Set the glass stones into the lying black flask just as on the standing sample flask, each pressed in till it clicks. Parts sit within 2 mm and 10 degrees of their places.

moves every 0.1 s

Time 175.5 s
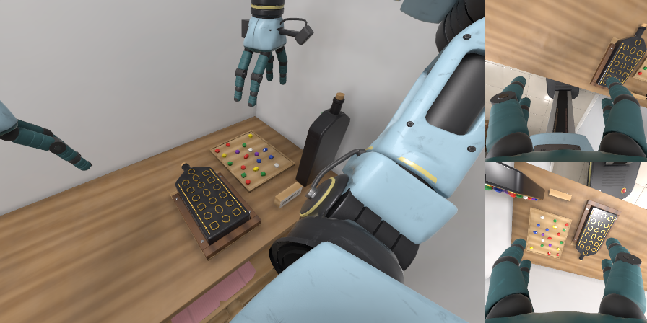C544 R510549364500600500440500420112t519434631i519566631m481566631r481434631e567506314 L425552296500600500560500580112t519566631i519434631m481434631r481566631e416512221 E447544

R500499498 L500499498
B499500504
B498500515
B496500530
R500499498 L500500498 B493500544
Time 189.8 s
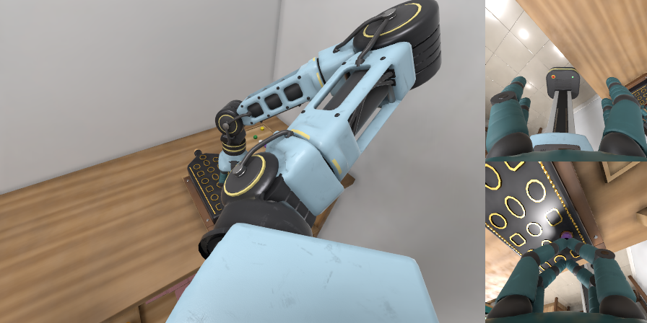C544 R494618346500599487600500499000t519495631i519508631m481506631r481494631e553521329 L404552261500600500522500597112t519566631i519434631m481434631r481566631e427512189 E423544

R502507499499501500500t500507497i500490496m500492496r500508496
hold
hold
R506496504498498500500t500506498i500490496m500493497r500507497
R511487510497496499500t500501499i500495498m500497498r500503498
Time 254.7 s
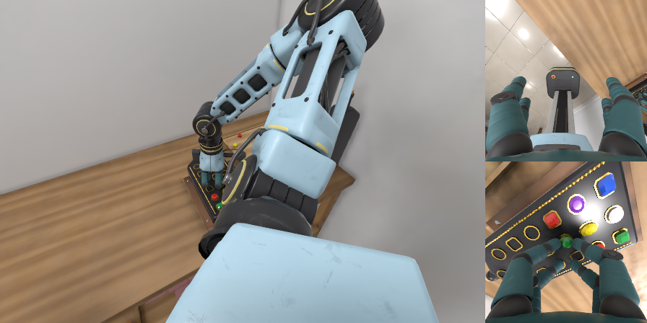C544 R477621354495600500498500400015t518485631i519516631m481512630r481489630e534514338 L404552260500600500522500597112t519566631i519434631m481434631r481566631e427512188 E423544

Rt500498500i500501500m500502500r500498500
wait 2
Rm500501500r500497500
Rm500501500
hold
R501498499
R501492499
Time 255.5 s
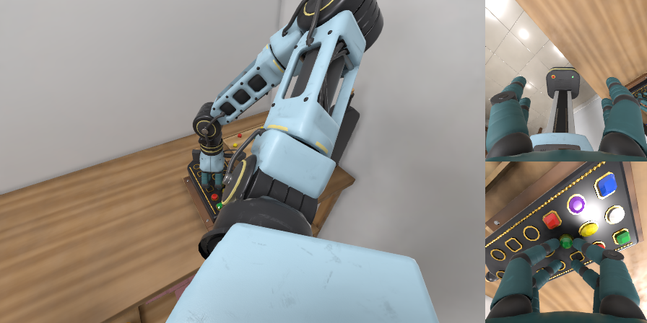C544 R477621354495600500498500400018t518483631i519517631m481515630r481485630e534514338 L404552260500600500522500597112t519566631i519434631m481434631r481566631e427512188 E423544

R501487498t500504500i500495500m500498501r500502501
R501487498
Rt500504500r500503501
R501496499t500504500i500495500m500496500r500504500
Rt500504500i500495500m500496500r500505500
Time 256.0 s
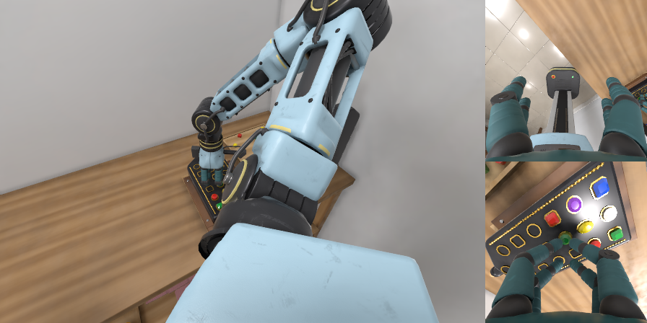C544 R477618353495600500498500400007t518488631i519511631m481512631r481488631e535512337 L404552260500600500522500597112t519566631i519434631m481434631r481566631e427512189 E423544

Rt500504500i500495500m500496500r500505500
Rt500504500i500495500m500496500r500504500
Rt500504500i500495500m500496500r500505500
R501500499t500504500m500496500r500504500
R501506499t500502500i500499500m500498500r500502500
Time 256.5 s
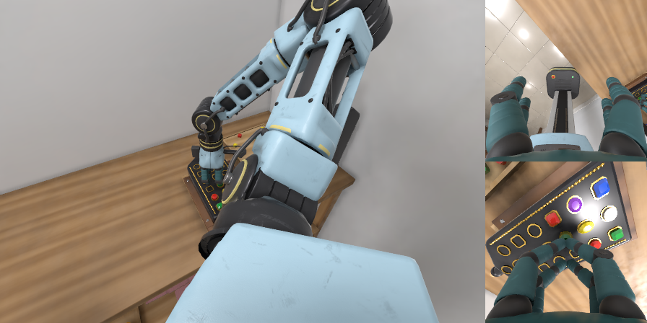C544 R477618353495600500498500400000t518493631i519507632m481508631r481493631e535512336 L404552260500600500522500597112t519566631i519434631m481434631r481566631e427512188 E423544

R501511499t500504499i500494498m500495498r500505498
R501510499t500504498i500493497m500494497r500506497
Rt500506497i500489495m500491496r500509496
R500508499
Rt500506498i500490496
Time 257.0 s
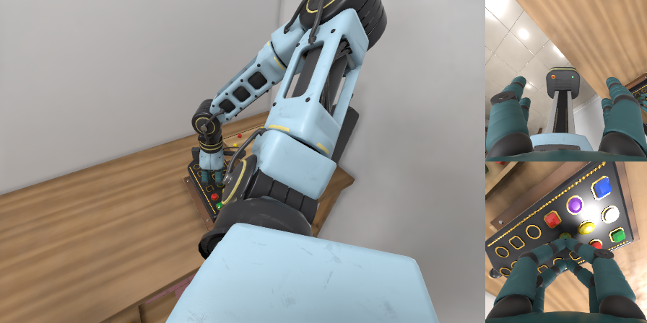C544 R477619354495600500498500400000t518493631i519506631m481506631r481494631e534513338 L404552261500600500522500597112t519566631i519434631m481434631r481566631e427512190 E423544

hold
hold
R504496505t500505498i500492497m500494497r500506497
R509487513500500502500t500498500i500501499m500502499r500498499
R518484530500501502500t500489500i500510499m500510500r500489500
R527487545501502503500t500486501i500512500m500513501r500486501
